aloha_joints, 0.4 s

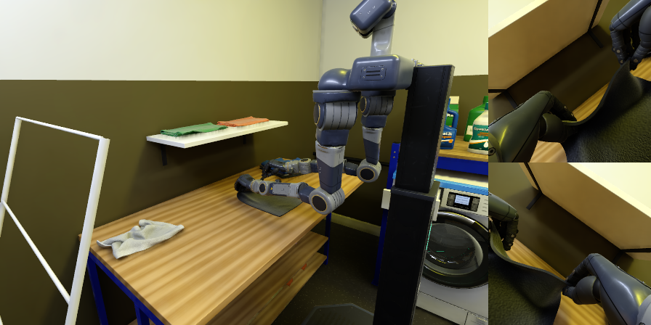R joints 54 10 -61 76 90 -9 -82, 605 -155 882, 66 17 -73, 71 17 68, 0, tips 14 40 125, 19 53 126, 5 51 125, -13 47 121, -27 49 109. L joints -50 15 41 64 -27 4 17, 615 23 856, 66 -16 -73, -71 18 -68, 0, tips 15 -39 125, 21 -53 126, 4 -51 126, -13 -47 122, -27 -49 109. Torso joints 660. Base. Camera -214 949 1354, 63 -72 -28, -76 -65 -3
[-0.870, 0.259, 0.708, 1.121, -0.468, 0.075, 0.291, 0.00, 0.015, -0.039, 0.125, 0.021, -0.053, 0.126, 0.004, -0.051, 0.126, -0.013, -0.047, 0.122, -0.027, -0.049, 0.109, 0.937, 0.180, -1.065, 1.329, 1.574, -0.149, -1.437, 0.00, 0.014, 0.040, 0.125, 0.019, 0.053, 0.126, 0.005, 0.051, 0.125, -0.013, 0.047, 0.121, -0.027, 0.049, 0.109, 0.660, 0.000, 0.000, 0.000]

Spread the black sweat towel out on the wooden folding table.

[-0.932, 0.287, 0.851, 1.001, -0.435, 0.283, 0.189, 0.00, 0.019, -0.071, 0.110, 0.019, -0.035, 0.118, 0.005, -0.041, 0.121, -0.013, -0.048, 0.122, -0.027, -0.049, 0.109, 0.660, 0.100, -0.692, 1.224, 2.294, -0.294, -2.263, 0.00, 0.019, 0.072, 0.110, 0.020, 0.033, 0.118, 0.005, 0.043, 0.121, -0.013, 0.047, 0.121, -0.027, 0.048, 0.109, 0.660, 0.000, 0.000, 0.000]
